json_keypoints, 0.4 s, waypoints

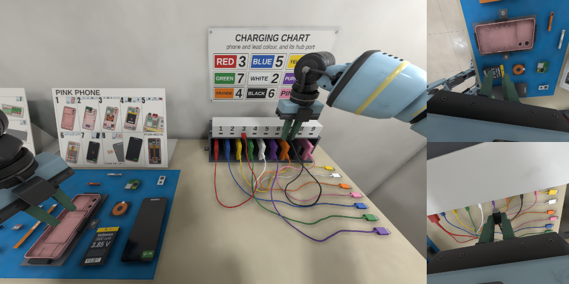R 614 -254 149, -1 0 -100, -1 -100 0, 16. L 364 320 127, 0 0 -100, 94 -34 0, 21. Base. Head 0 37. Camera 217 0 425, 80 0 -61, 0 -100 0
{"right": {"points": [615.4, -253.6, 269.1, 614.3, -235.8, 149.1, 614.1, -271.5, 149.1]}, "left": {"points": [364.5, 320.0, 246.6, 383.1, 313.2, 126.5, 344.8, 327.1, 126.7]}, "base": [0.0, 0.0, 0.000], "head": [0.000, 0.650]}

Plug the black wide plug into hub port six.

{"right": {"points": [632.1, -238.6, 256.3, 631.1, -228.4, 136.3, 631.0, -248.4, 136.3]}, "left": {"points": [365.3, 318.8, 246.5, 382.8, 312.7, 126.2, 344.7, 327.0, 126.8]}, "base": [0.0, 0.1, 0.000]}
